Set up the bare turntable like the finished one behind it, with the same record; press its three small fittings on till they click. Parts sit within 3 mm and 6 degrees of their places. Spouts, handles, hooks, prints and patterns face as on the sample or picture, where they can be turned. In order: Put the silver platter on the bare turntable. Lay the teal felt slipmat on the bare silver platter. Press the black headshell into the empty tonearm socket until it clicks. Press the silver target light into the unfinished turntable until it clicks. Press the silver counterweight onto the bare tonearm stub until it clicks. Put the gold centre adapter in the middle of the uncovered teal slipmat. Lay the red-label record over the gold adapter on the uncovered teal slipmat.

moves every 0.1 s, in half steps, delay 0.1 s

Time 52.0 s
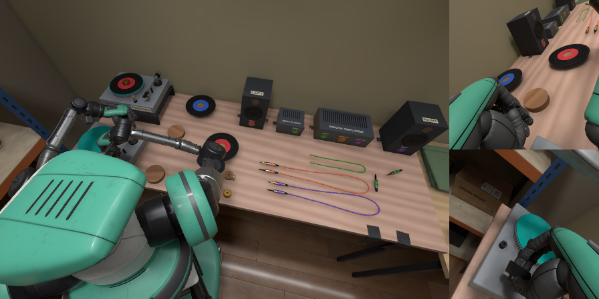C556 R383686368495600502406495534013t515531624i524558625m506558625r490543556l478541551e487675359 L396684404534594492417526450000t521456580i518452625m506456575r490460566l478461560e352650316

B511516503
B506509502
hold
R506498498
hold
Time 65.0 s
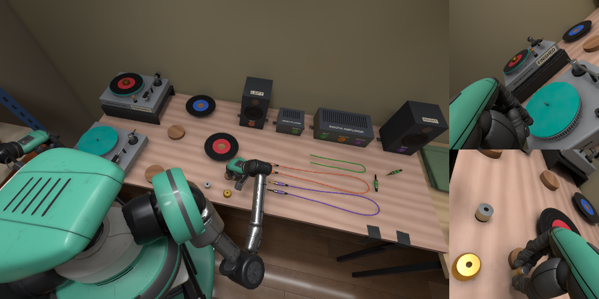C556 R510714355500600499426500567009t515532625i524555626m506556626r490540566l479539559e515683262 L336674369514594532462535414000t521456580i518452625m506456575r490460566l478461560e301649252

Rt500510498i499499499m500494499r500500499l500500499
Rr500500497l500500497
Rt501510498i499497499m500495498
R502502500t501509497i499496498m500494497r500500497
Rr500500497l501501498
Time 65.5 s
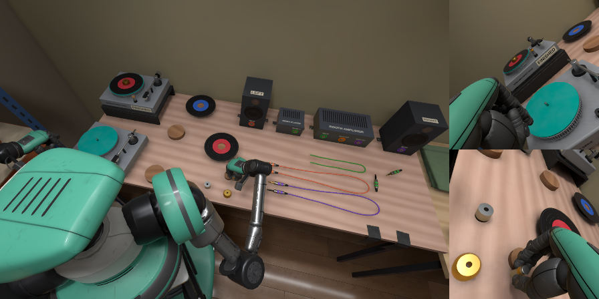C556 R510714355500600499426500567007t516534625i524556626m506555626r490540564l479539557e515683262 L336674369514594532462535414000t521456580i518452625m506456575r490460566l478461560e301649252

Rt500510497r500500497l501501498
Rt500511497m499494497r500500497l501501498
Rr500500497l500500498
Rl500500498
R496494502502500500500r500501497l500500498
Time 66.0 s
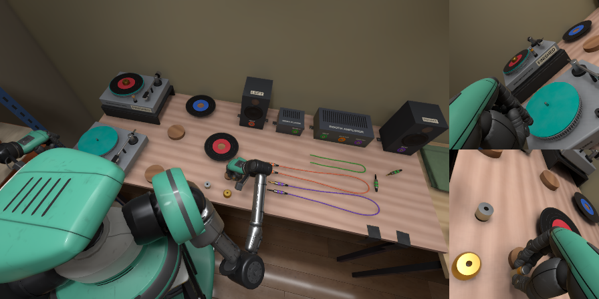C556 R510714355500600499426500567006t516534625i523556625m506554626r490540559l479540554e515683262 L336674369514594532462535414000t521456580i518452625m506456575r490460566l478461560e301649252

R492484504
R484468516506500504500
R475452530512500508500r499501499l500501499
R461444549518498510500
R447442567520498512500
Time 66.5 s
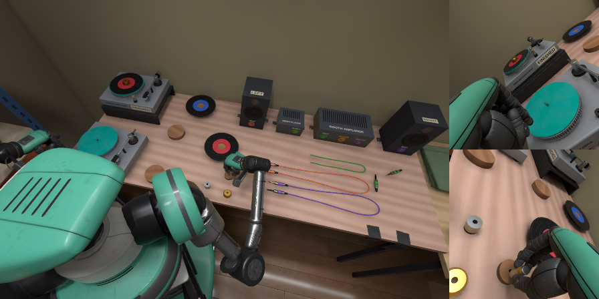C556 R506707360497600506426494567006t516534625i523556625m506554626r490541557l479541552e515684264 L336674369514594532462535414000t521456580i518452625m506456575r490460566l478461560e301649252

R433446579520498512500t499510497r500502499l500501499
R423454585520498512500
R415466583518498510500t499511497m500493497
R405474578514498508500t500512496i499495498
R397478570510500506500i499495499
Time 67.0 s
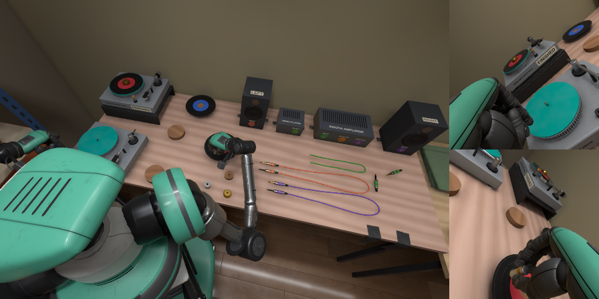C556 R487695381487597521426476563006t516534625i523556625m506554626r490543556l478542551e519689281 L336674369514594532462534414000t521456580i518452625m506456575r490460566l478461560e301649252

R391482562508500504500m499492496
R385484552508500504500
R381486542508498504500
R376488530
R372488518504500502500
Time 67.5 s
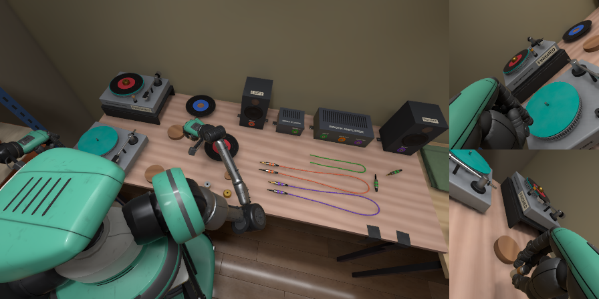C556 R458691395485595527426471560006t516534624i524556626m506554626r490543556l478542551e522690302 L336674369514594532462534414000t521456580i518452625m506456575r490460566l478461560e301649252

R372488506504500502500
R372490496
R372490484e443516577
R374490474500498500500e425522569
R377490460e415526559
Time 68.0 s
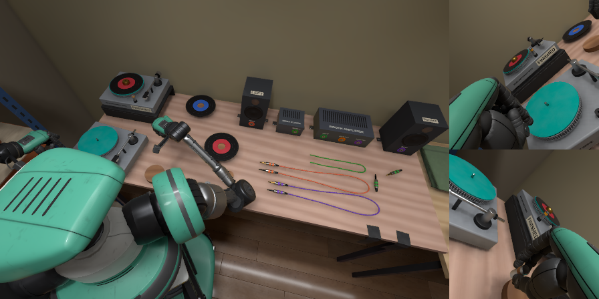C556 R426689395485595528426470560006t516534624i524556626m506554626r490543556l478542551e514690325 L336674369514594531462534414000t521456580i518452625m506456575r490460566l478461560e301649252

R381490448498498500500e409524548
R389492436494498498500e405522538
R397490426492498496500e400516530
R403496422488496494500t499511497
R403500426484496492500
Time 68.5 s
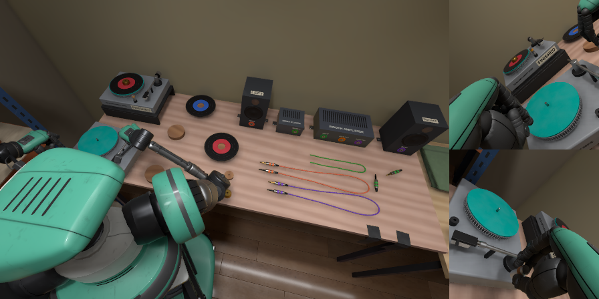C556 R397687380487596524424475560006t516534624i524556626m506554626r490543556l478542551e490696337 L336674369514594532462534414000t521456580i518452625m506456575r490460566l478461560e301649252

R399504440480496488500
R393512458478498486500
R396522478478498486500e404470530
R408530494480498490500e437458541
R432530503486498492500e465458541
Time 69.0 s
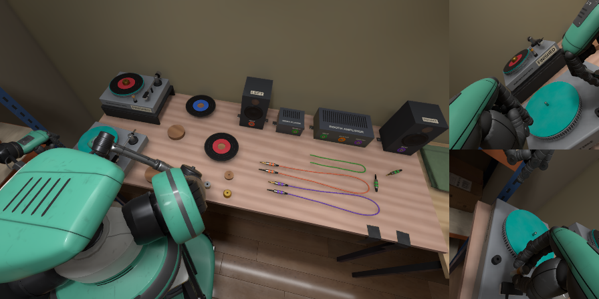C556 R371690368498600506421494561006t515534625i523555625m506554626r490543556l478542551e462694343 L336674369514594532462535414000t521456580i518452625m506456575r490460566l478461560e301649252

R456526505490498496500e485468530
R478516504e498480520
hold
hold
hold
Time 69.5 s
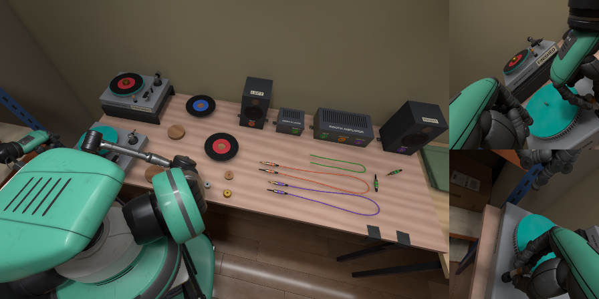C556 R363695369501600500421501561006t515534625i523555625m506554626r490543556l478542551e457686350 L336674369514594532462535414000t521456580i518452625m506456575r490460566l478461560e301649252

hold
R500506502
R500510502502500502500
R502514500
R502514500502500502500
R502512500
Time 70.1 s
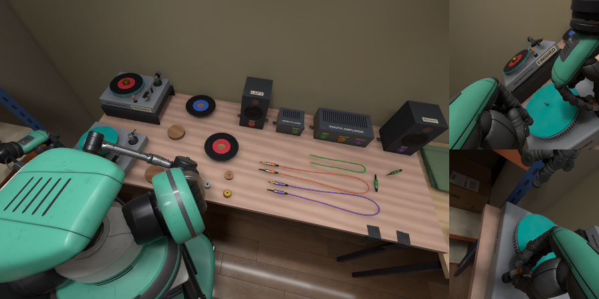C556 R363697369499600501421499561006t515534625i523555625m506554626r490543556l478542551e458687350 L336674369514594532462535414000t521456580i518452625m506456575r490460566l478461560e301649252

R500510500
R500510500
R500508500
hold
Rt499512496i500497498m499491495
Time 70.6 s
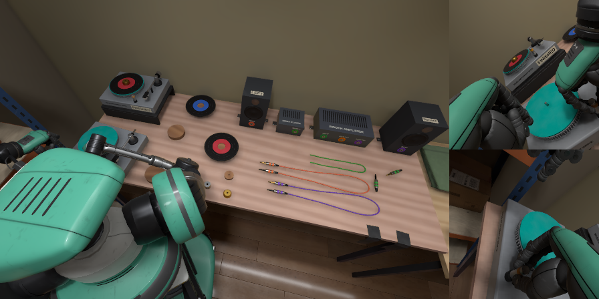C556 R363700369499600501421498561006t515534625i523555625m506554626r490543556l478542551e459688349 L336674369514594532462535414000t521456580i518452625m506456575r490460566l478461560e301649252

hold
hold
R500504500t499514496i499496499
R500510500t499517494i498493498m500490494
R500514500t499518494
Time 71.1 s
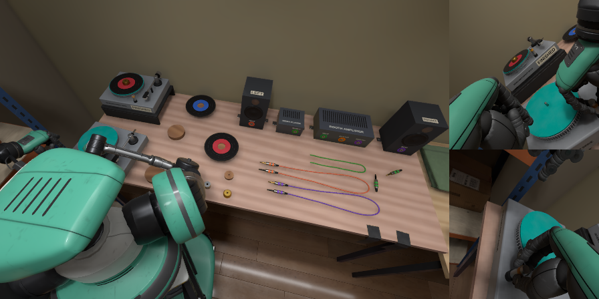C556 R363700369499600501421498561005t515535624i524556625m505553625r490543556l478542551e459688349 L336674369514594532462535414000t521456580i518452625m506456575r490460566l478461560e301649252

R500516500m500489495
R500520500
R500522500m500490495
R500524500
Rt502519493i498492497m500491496
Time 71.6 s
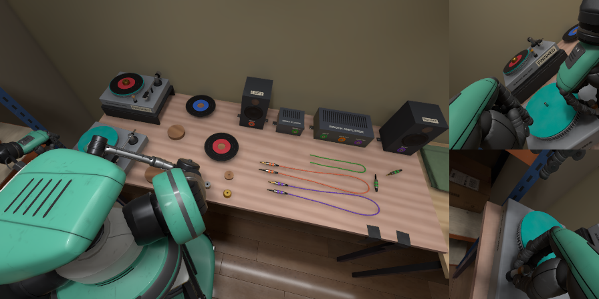C556 R363701369498600502421497561004t515535624i524555625m505553625r490543556l478542551e460689348 L336673369514594532462535414000t521456580i518452625m506456575r490460566l478461560e301649252

hold
hold
R500506500
R500492500
R498492500
Rt501516495i498493497m501492496
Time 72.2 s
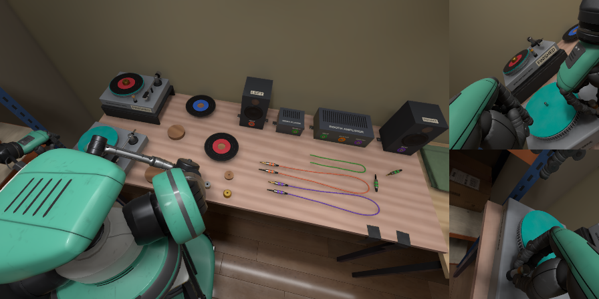C556 R363701369499600501421498561004t515535624i524555625m505553625r490543556l478542551e460689349 L336674369514594532462535414000t521456580i518452625m506456575r490460566l478461560e301649252

R500494500t501518494i498493497
Rt501519493i498492497m500491495
Rt500514495i499493497m499493496
Rt500505499i499497499m499497499
Rt500499500i500501500m500501500
Rt500499500
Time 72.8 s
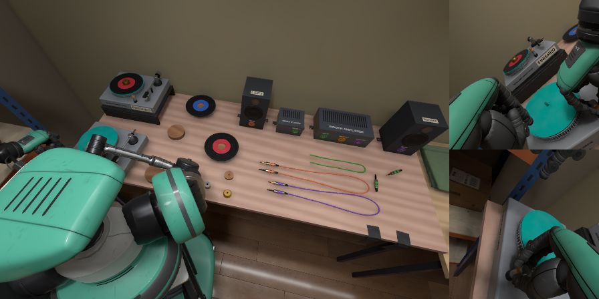C556 R363701369499600501421499561005t516534625i524555625m506553625r490543556l478542551e460689349 L336674369514594532462535414000t521456580i518452625m506456575r490460566l478461560e301649252

Rt500499500i500502500m500502500
R500490498t500498500i500503500m500502500
R500480498t500495499i500506500m500507499r500499501l500499501
R500464500t500490499i500511500m500515499r500499502
R502456500t499493499i500510500m500514499r500498506l501498505e492474522
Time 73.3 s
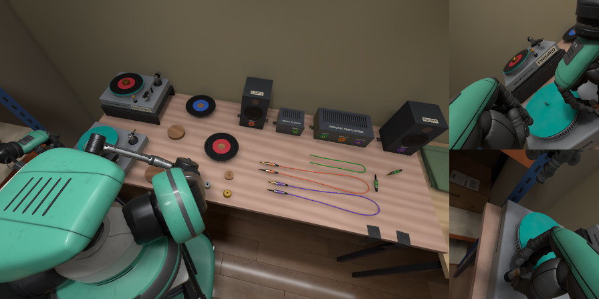C556 R363698369499600501420498561013t516531625i524559625m506557626r490543556l478542551e459688349 L336674369514594532462535414000t521456580i518452625m506456575r490460566l478461560e301649252

R502460500t499496500m500508500r500499504l500499504e496470528
R502472500r500499507l501498506e500474524
R500486498
R500494500r500499504l501499504
hold
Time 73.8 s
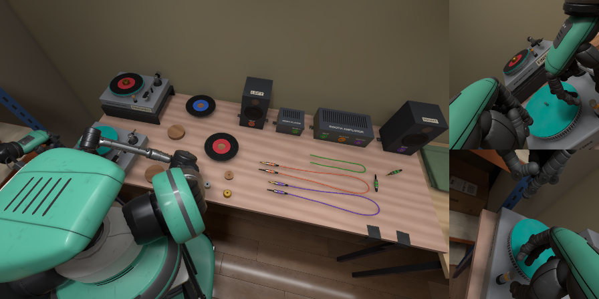C556 R363690369499600501421498561031t515524624i524569625m506570625r490541564l479539558e458682354 L336674369514594532462535414000t521456580i518452625m506456575r490460566l478461560e301649252

Rr500500501
hold
Rt500497501i499506501m500496498
Rt500486502i497517502m499484487
Rt500474501i495527501m499474467
Rt500470499i495529498m500480461
Rt500477497i494520496m501491468
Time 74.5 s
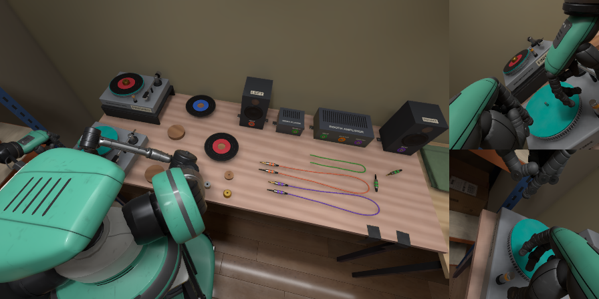C556 R363690369499600501421498561044t515511626i521586628m505553611r490540566l479539560e458682354 L336674369514594532462535414000t521456580i518452625m506456575r490460566l478461560e301649252

Rm501499481
Rm501499491
Rm500499495
Rm500500498
hold
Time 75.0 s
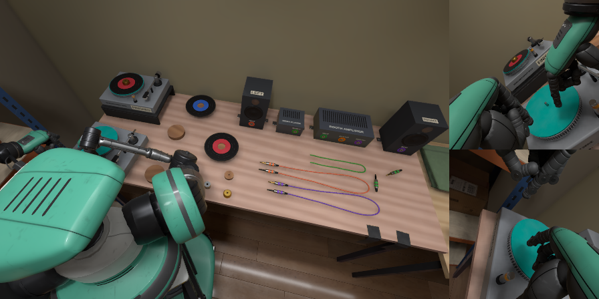C556 R363690369499600501421498561071t515488623i515606624m506543575r490540566l479539560e458682354 L336674369514594532462535414000t521456580i518452625m506456575r490460566l478461560e301649252

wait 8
R508494502504500498500t500501501i499494502
R518488504510500494500t500506501i499487502
R536484507518498488500t500512501i500483501
R554482513526496482500t500514501
R572484519536496473500i500491500
